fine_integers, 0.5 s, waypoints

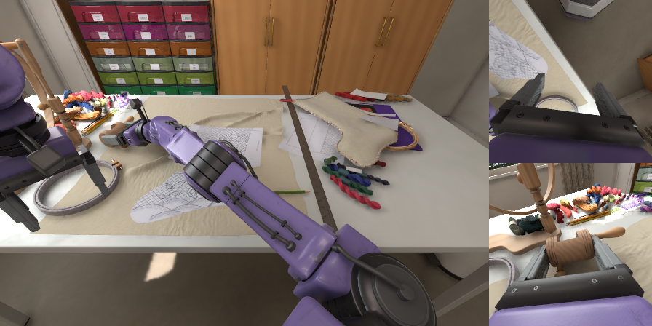R 863 -210 793, 88 40 -24, 41 -91 0, 80. L 494 -24 899, 0 0 -100, 0 100 0, 94. Camera 111 -61 1188, 54 -55 -64, -71 -71 0
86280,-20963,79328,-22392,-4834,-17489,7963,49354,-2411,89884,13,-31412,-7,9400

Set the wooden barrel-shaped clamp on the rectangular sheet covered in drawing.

85252,-21470,84302,-22375,-4849,-17505,6980,49301,-2407,89925,15,-31420,-3,9400
